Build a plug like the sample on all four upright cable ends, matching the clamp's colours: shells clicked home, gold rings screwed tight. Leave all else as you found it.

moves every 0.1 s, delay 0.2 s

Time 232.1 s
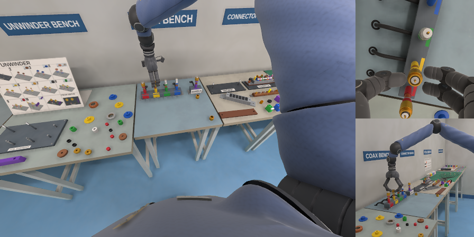C550 R460614421500600500543500410027t500474659i515524660m485524660e545482364

R499500498500444501500
R500500498500444501500e481484487
R500500498500444500500
R499499498500447500500
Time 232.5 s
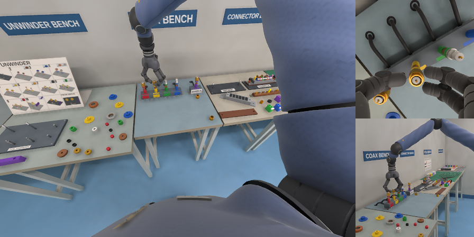C550 R459614421500600500595500468027t500474659i515524660m485524660e539474359

R499500498500449501500e485494492
R500501498500451501500e492499497
R501500498500452500500e498503502
R500500499500458500500e499504503
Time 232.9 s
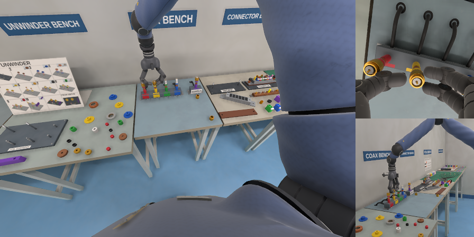C550 R459615421500600500590500544027t500475659i515524660m485524660e531468353

R499499499500475500500
hold
hold
hold
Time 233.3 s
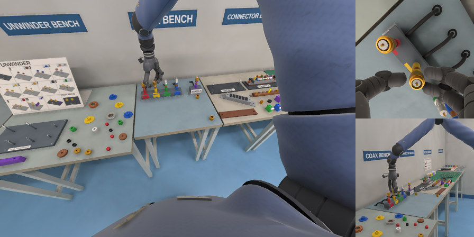C550 R460615421500600500552500585027t500475659i515524660m485524660e530467352

Rt500505500i500495500m500495500e504507506
hold
Ri500495500m500495500e504508507
Rt500503500i500495500m500495500
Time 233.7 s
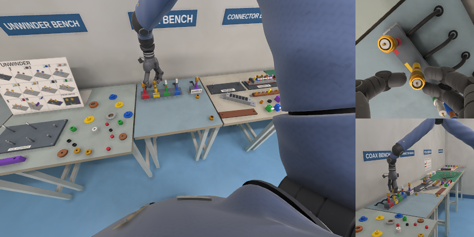C550 R460615420500600500551500586025t500476659i515523660m485523660e531468353

R499499499500502500500i500499500m500499500
R499499498500505500500t500499499i500499499m500499499e507510509
R499499498500516500500t500501498i500497498m500497498e514517515
R499499499500529500500t500504497i500494497m500494497
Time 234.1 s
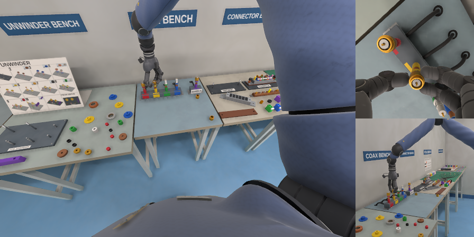C550 R460615421500600500552500585017t500480659i515519661m485519661e533469354

R499499499501542500500t500505497i500493497m500494497
R498498499501550499500t500506498m500494498
R499498499500554499500i500494498m500494498
R499498499500555499500
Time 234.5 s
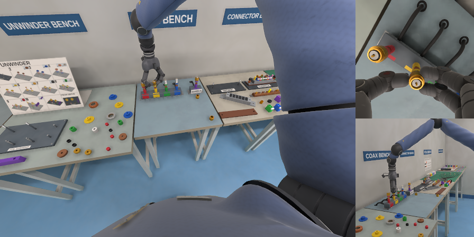C550 R459616421500600500580500560015t500481657i515518660m485518660e539475359

R499498499500555500500
R499498498501554500500
R499499498500555499500e508522512
R499499498500554499500
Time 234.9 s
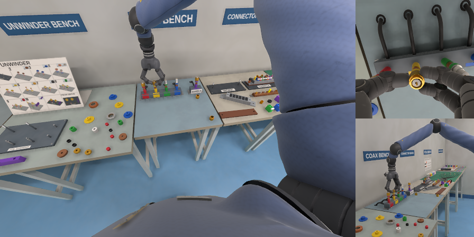C550 R460615421500600500599500486014t500481658i515518660m485517660e546483365

R499498498500555499500
R499498498501554500500
R499498497501553499500e506520509
R499498497500553499500
